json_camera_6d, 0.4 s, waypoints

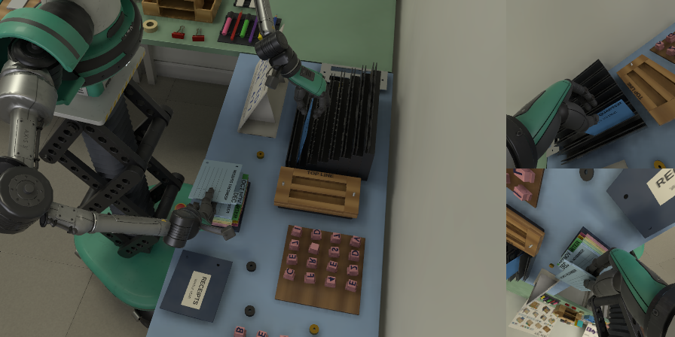R -105 66 1308, 20 -70 69, -3 70 72, 0, tips 15 39 124, 23 53 125, 6 54 125, -10 42 56, -22 41 51. L 153 -152 1405, 5 62 78, -98 -12 16, 15, tips 15 -31 125, 24 -62 125, 6 -61 125, -10 -40 66, -21 -39 59. Base. Camera 1184, 0 -61 -79
{"right": {"position": [-0.105, 0.066, 1.308], "rotation": [0.980, 0.159, -0.120, -0.026, 0.698, 0.715], "gripper": 0.000, "thumb": [0.015, 0.039, 0.124], "index": [0.023, 0.053, 0.125], "middle": [0.006, 0.054, 0.125], "ring": [-0.010, 0.042, 0.056], "little": [-0.022, 0.041, 0.051]}, "left": {"position": [0.153, -0.152, 1.405], "rotation": [-0.196, 0.773, -0.604, -0.979, -0.122, 0.161], "gripper": 0.015, "thumb": [0.015, -0.031, 0.125], "index": [0.024, -0.062, 0.125], "middle": [0.006, -0.061, 0.125], "ring": [-0.010, -0.040, 0.066], "little": [-0.021, -0.039, 0.059]}, "base": [0.000, 0.000, 0.000]}

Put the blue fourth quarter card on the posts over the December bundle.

{"right": {"position": [-0.103, 0.068, 1.312], "rotation": [0.981, 0.168, -0.095, -0.050, 0.698, 0.714], "gripper": 0.000, "thumb": [0.016, 0.052, 0.120], "index": [0.022, 0.047, 0.124], "middle": [0.006, 0.048, 0.122], "ring": [-0.011, 0.042, 0.056], "little": [-0.022, 0.041, 0.051]}, "left": {"position": [0.155, -0.147, 1.411], "rotation": [-0.196, 0.772, -0.605, -0.980, -0.128, 0.154], "gripper": 0.015, "thumb": [0.015, -0.031, 0.125], "index": [0.024, -0.062, 0.125], "middle": [0.006, -0.061, 0.125], "ring": [-0.010, -0.041, 0.066], "little": [-0.021, -0.039, 0.059]}, "base": [0.000, 0.000, 0.000]}
